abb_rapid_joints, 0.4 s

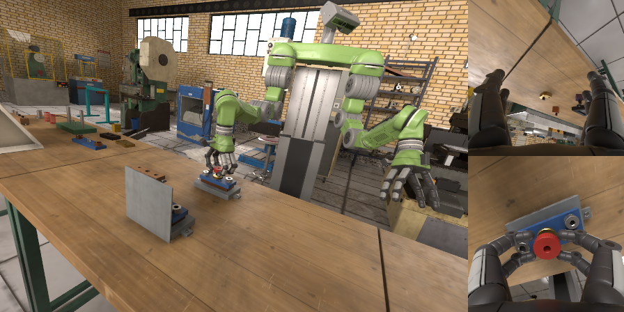R joints 12 7 70 25 134 128 -113, 571 -306 68, 0 0 -100, -58 -81 0, 32, tips 18 -24 131, 18 24 131, -18 24 130, -18 -24 130. L joints 10 -14 69 66 37 -114 -37, 589 290 130, 46 9 -88, -41 90 -13, 126, tips 18 75 147, 18 -75 147, -18 -74 147, -18 74 146. Torso joints 732. Base. Camera 1269 -90 375, -93 -22 -30, -27 95 13
T_ROB_R: MoveAbsJ [12.4,7.5,70.0,25.0,134.1,128.0,-112.7], vmax, fine, tool0;
T_ROB_R: g_MoveTo 31.7;
T_ROB_R: Set_thumb [18.3,-23.7,130.7];
T_ROB_R: Set_index [18.4,24.0,130.8];
T_ROB_R: Set_middle [-18.4,23.8,130.0];
T_ROB_R: Set_ring [-18.4,-23.9,130.2];
T_ROB_L: MoveAbsJ [10.4,-14.2,68.8,66.4,37.3,-113.5,-36.7], vmax, fine, tool0;
T_ROB_L: g_MoveTo 126.1;
T_ROB_L: Set_thumb [18.4,74.6,147.0];
T_ROB_L: Set_index [18.4,-74.5,146.9];
T_ROB_L: Set_middle [-18.4,-73.5,146.8];
T_ROB_L: Set_ring [-18.4,74.2,146.5];
Set_torso [732.0];
Set_base [0.0,0.0,0.0];

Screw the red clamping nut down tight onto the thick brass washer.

T_ROB_R: MoveAbsJ [12.5,7.1,74.8,18.0,136.6,124.0,-152.6], vmax, fine, tool0;
T_ROB_R: g_MoveTo 21.5;
T_ROB_R: Set_thumb [18.3,-18.7,130.7];
T_ROB_R: Set_index [18.4,19.0,130.8];
T_ROB_R: Set_middle [-18.4,19.8,131.0];
T_ROB_R: Set_ring [-18.4,-18.9,131.2];
T_ROB_L: Set_thumb [18.4,74.5,147.1];
T_ROB_L: Set_index [18.4,-74.4,147.0];
T_ROB_L: Set_middle [-18.4,-72.6,146.9];
Set_base [0.0,-0.2,0.0];
